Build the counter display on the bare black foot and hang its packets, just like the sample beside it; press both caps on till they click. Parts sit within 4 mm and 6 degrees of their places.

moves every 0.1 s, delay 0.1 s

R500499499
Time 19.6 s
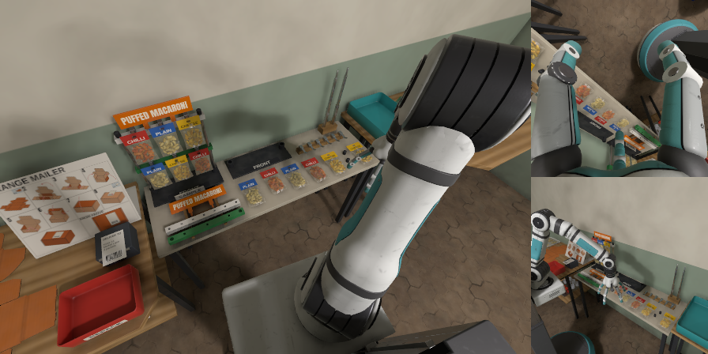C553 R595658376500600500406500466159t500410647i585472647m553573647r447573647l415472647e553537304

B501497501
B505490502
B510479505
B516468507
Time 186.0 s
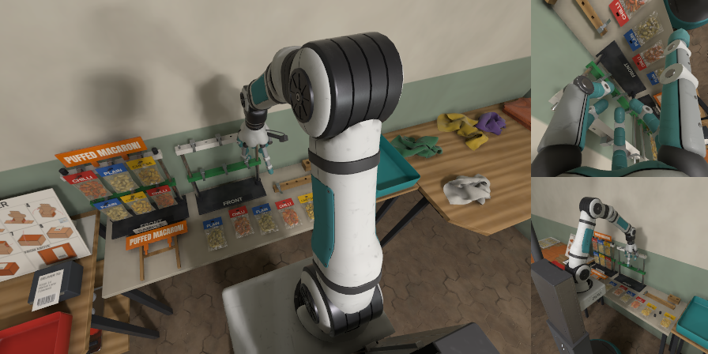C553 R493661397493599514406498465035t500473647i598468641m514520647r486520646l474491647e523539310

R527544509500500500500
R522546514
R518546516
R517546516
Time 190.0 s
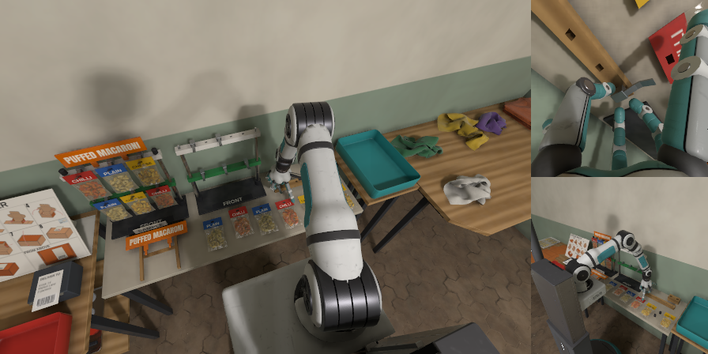C553 R515740420491599513406496466033t500476647i612464630m514519647r486520646l389464630e526593357

Ri502499498
hold
Ri502499498l497499497
hold
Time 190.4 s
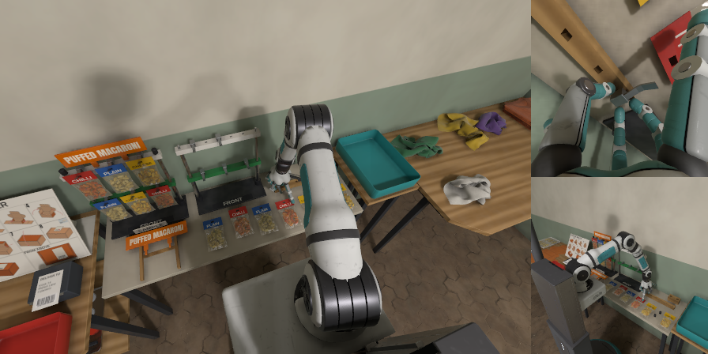C553 R514741421491599513406496466033t500476647i613463629m514519647r486520646l389464631e526594357

Rt500504500m497497500r502498500l498499498
Rt500508500m495494500r504495500
Rt500510500m494491500r506492500
Rt500506500m496495500r506491500
Rt500502499m497495499r503496500
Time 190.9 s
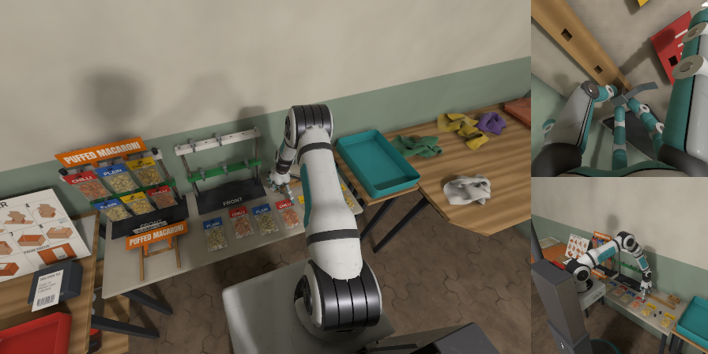C553 R514741421491599513406496466022t500482647i613463629m511515647r489516647l388464630e526594357

Rt500510495i499500501m494492495r504494496
Rt500527482i497501503m486480484r512482485l502501501
Rt500538468i494502506m480471473r518473475l505502504
Rt500538467i492503507m482471473r517473475l507502506
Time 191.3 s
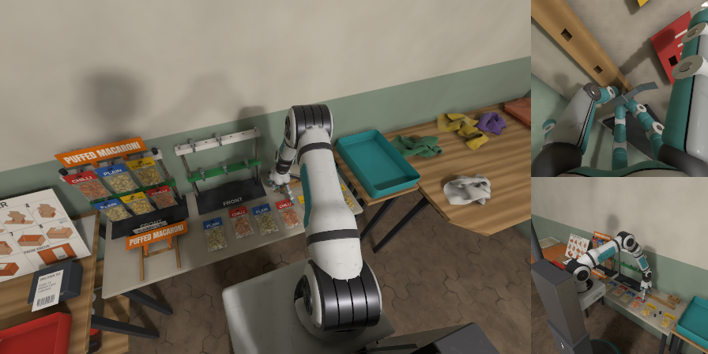C553 R514741421491599513406496466015t500484647i613463629m507513647r492513646l389464631e526594357

Rt500538466i493502506m483470472r516472475l506502504
R500499499t500539464i494502505m482468470r517470473l503501503
Rt500540462i494502505m482467468r517469471l502501502
Rm482466467r517469470l501500500
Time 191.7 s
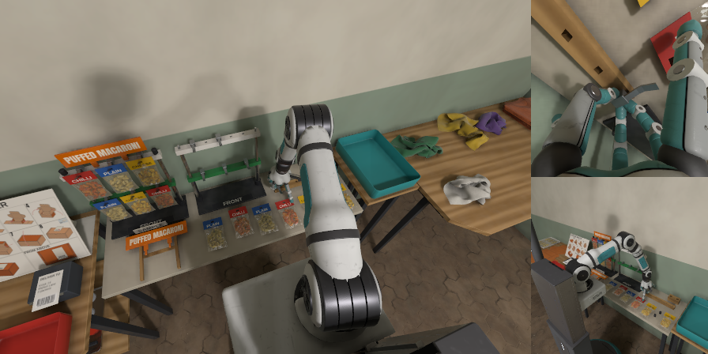C553 R515741421491599513406496466013t500486646i605466636m506513646r494513645l399467639e526594357

R500494499t500540461
R501485498
R501479498t500541460m482465466r517468469
R500477499
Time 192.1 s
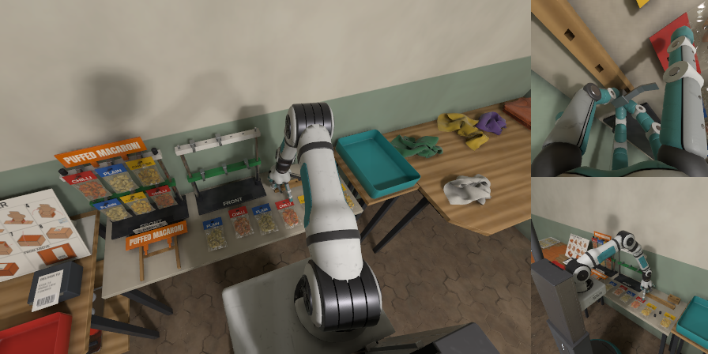C553 R515739420491599513406496466012t500486646i600467640m506512646r494513645l404469642e526591356

R500480499l496499497
R501485499
R501491499m483464465r516467469
hold
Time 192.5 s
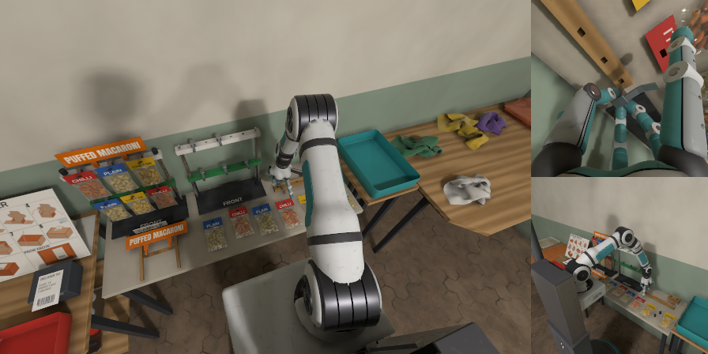C553 R515731420491599514406496466012t500486646i600467640m506512646r494512645l405469643e527585354

hold
hold
Rt500542459m484465466r516468470l496499497
Rl501500500
Rl523507510
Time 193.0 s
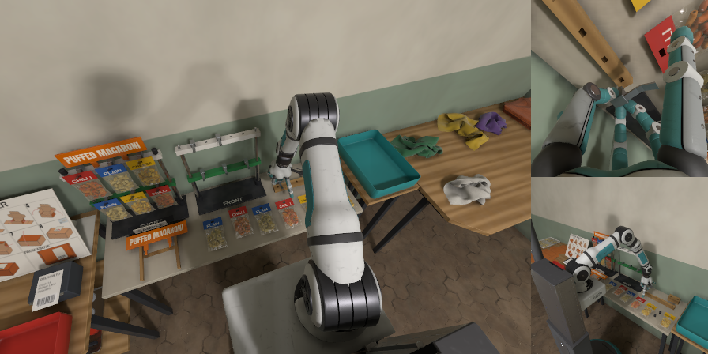C553 R515730420491599513406496466012t500485646i600467640m506511645r494512645l406469644e527584354

Rl528509511
Rr515468470l529509509
hold
Rl506502501
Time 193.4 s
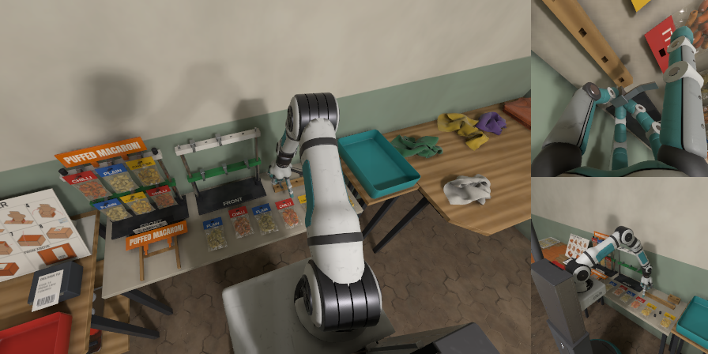C553 R515730420491599513406496466012t500485646i600467640m506511645r494511645l442481657e527584354

hold
hold
R497487495
R493474491
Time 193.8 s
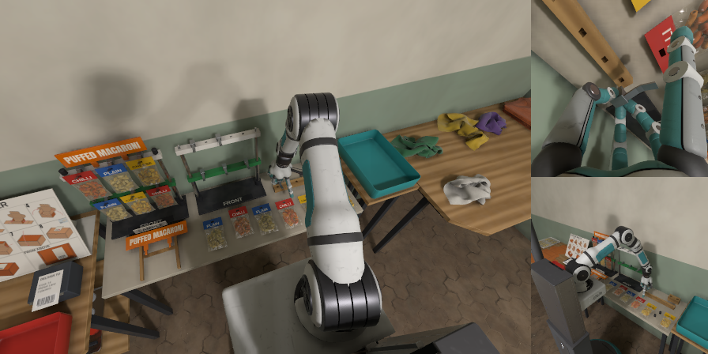C553 R514728419491599513406496466012t500485646i600467640m506511645r494511644l446482657e527582353

R490462487501500499500
R488456484
R486452484
R486452484
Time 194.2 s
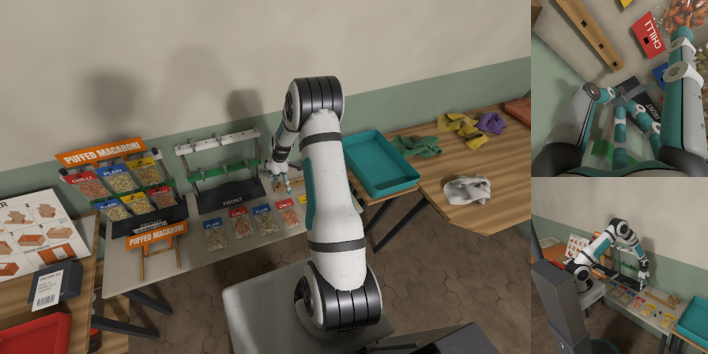C553 R510713414492599515406497466012t500485646i600467640m506511645r494511644l446482657e525571347

R486451484
R486451483499499499500
R486450484
R486450486
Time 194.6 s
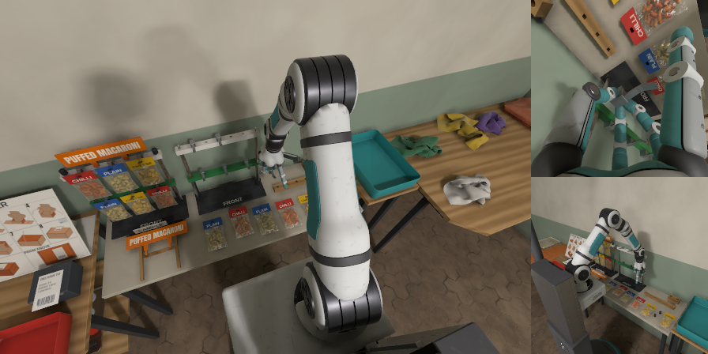C553 R503691407493599514406498466012t500485646i600467640m506511645r494511644l446482657e523555334

R484450490500500500500
R482451495
R480452503
R479453510500500499500
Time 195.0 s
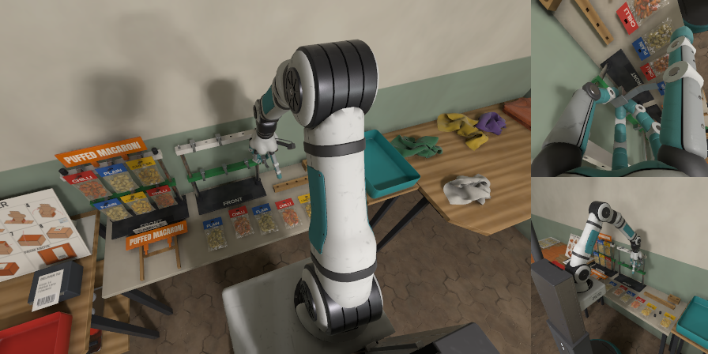C553 R495667405493599515406498466012t500485646i600467640m506511645r494511644l446482657e522543318

R477456518
R476460524
R476463527
R478467526
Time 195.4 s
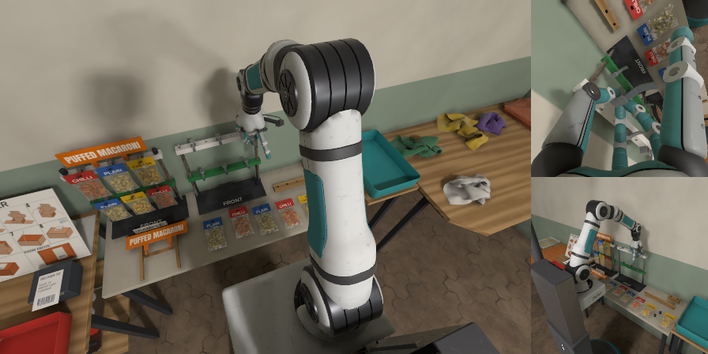C553 R484650414494599515406500466012t500485646i600467640m506511645r494511644l446482657e519544318

R482479524
R486493521
R492504515
R497508508
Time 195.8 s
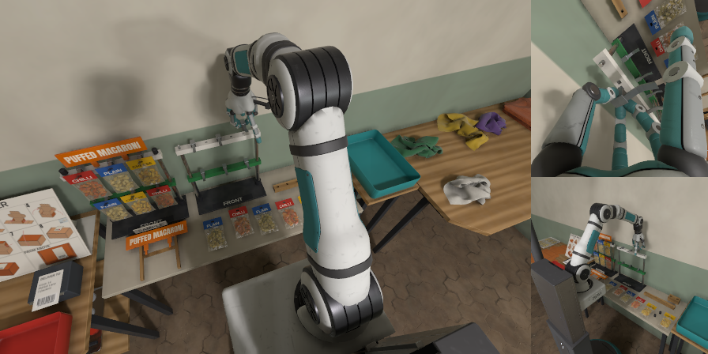C553 R477645423494599514406500466012t500485646i600467640m506511645r494511644l446482657e516549324

R501505503501500500500
R502501500
hold
hold
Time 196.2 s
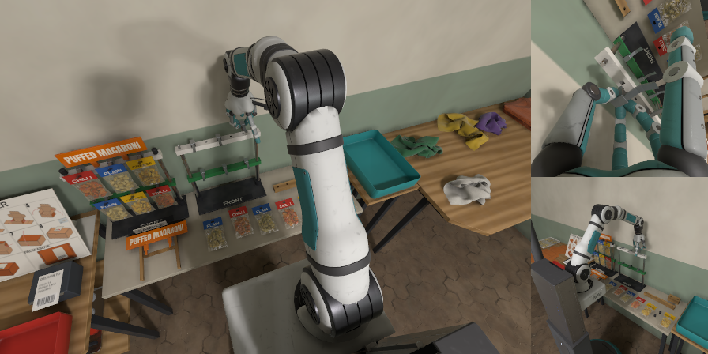C553 R477647424494599515406500466012t500485646i600467640m506511645r494511644l446482657e515550325

hold
hold
hold
R502499499
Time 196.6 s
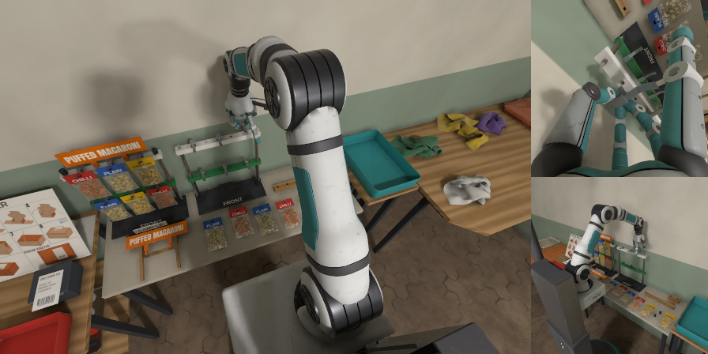C553 R477647424494599515406500466012t500485646i600467640m506511645r494511644l446482657e515550325

hold
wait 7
R502504499
R502509499
R501509500
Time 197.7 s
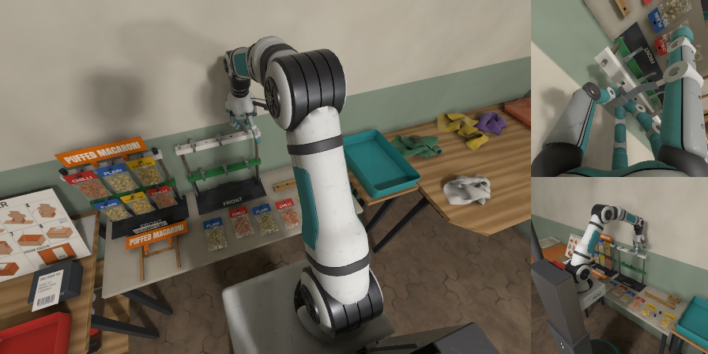C553 R477648424494599515406500466012t500485646i600467640m506511645r494511644l446482657e515550326

R501507500
R501505499
R502504499
R501502499
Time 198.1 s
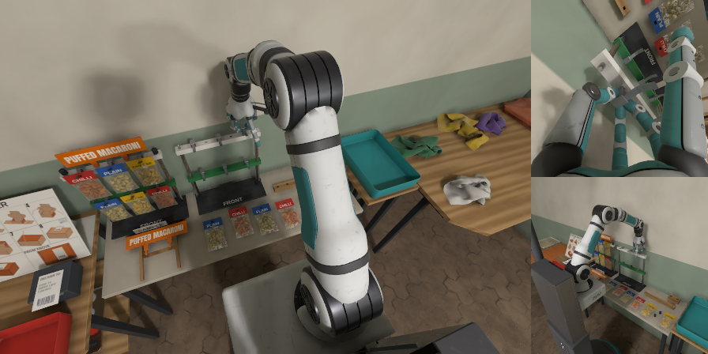C553 R477652424494599515406500466012t500485646i600467640m506511645r494511644l446482657e515551327

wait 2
R502499499
hold
R501503499
R501506499
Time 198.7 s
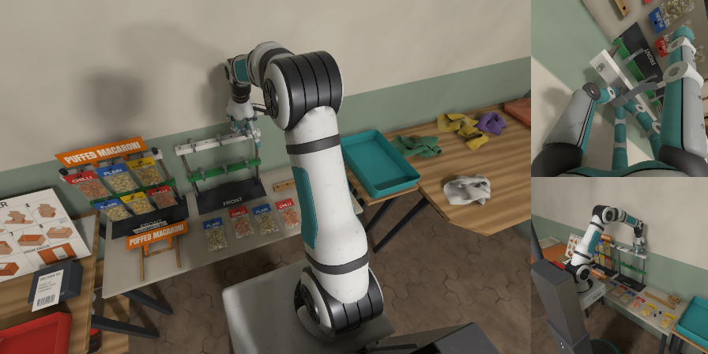C553 R477652424494599515406500466012t500485646i600467640m506511645r494511644l446482657e515551327

R501507499
R502505499
hold
hold
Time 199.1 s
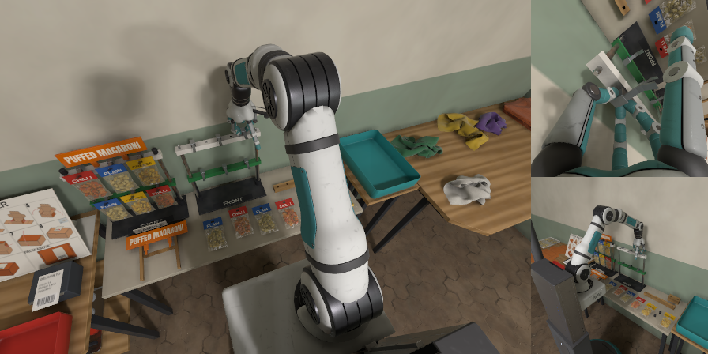C553 R477656424494599515406500466012t500485646i600467640m506511645r494511644l446482657e515552328

R501499500
R501499500
hold
Rt500531475m491479483r507482486
Rt500501495m507510500r493510500l497499499
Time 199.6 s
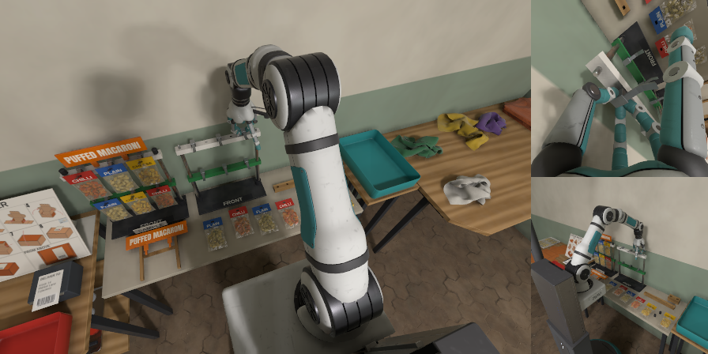C553 R477656424494599515406500466012t500485646i600467640m506512645r494512645l446482657e514552328

Rt500480498
Rt500482496m509509499r492509499
Rt500478500m509510499r491510499l495498499
Rt500497503m504503501r496503501l494498499
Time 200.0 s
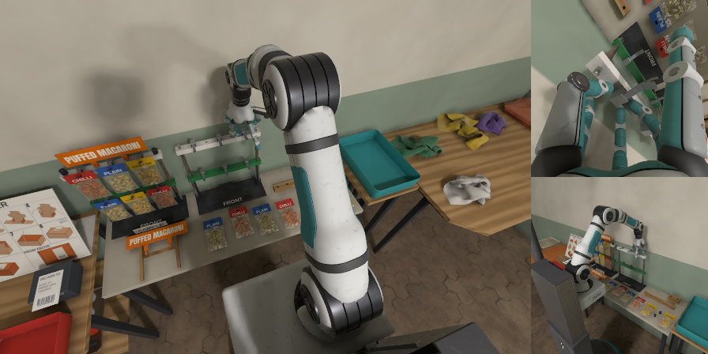C553 R477656424494599515406500466037t500469642i600467640m513520644r487521644l448483658e514552328

Rt500505505m500499502r499499503
Rt500509503m498496502r502496503
hold
Rt500503500
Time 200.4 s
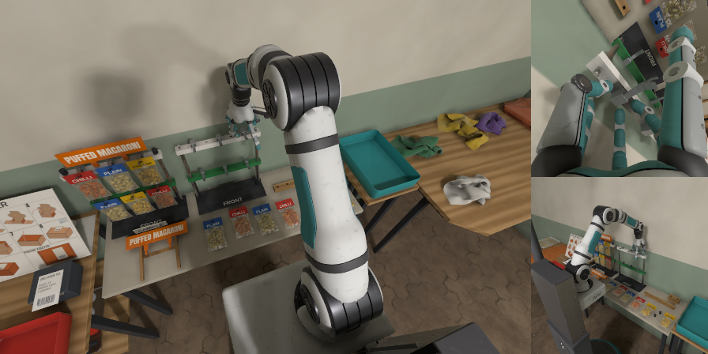C553 R477656424494599515406500466037t500472646i600467640m515521646r485521646l448483658e514552328

hold
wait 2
R502487496
R505476491
R515475482500502500500
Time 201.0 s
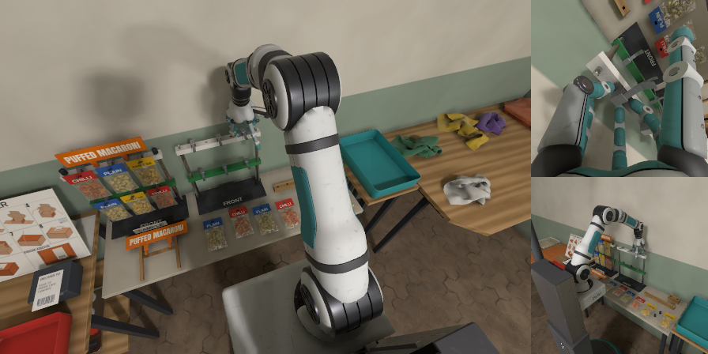C553 R477652423494599515406500466035t500474646i600467640m514520646r486520646l448483658e516550325

R527483477499503500500
R540494482499505500500
R549505490498507500500
R553511494497508500500
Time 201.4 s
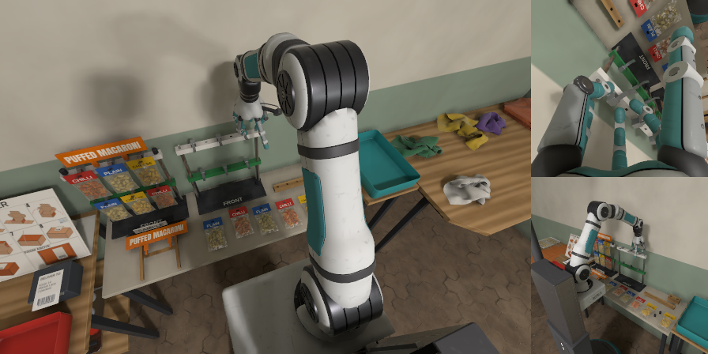C553 R488647417495599515405500470035t500474646i600467640m514520646r486520646l448483658e521544319

R553512495498508500500
R552512494498508500500
R551513493498508500500
R549518493498509500500
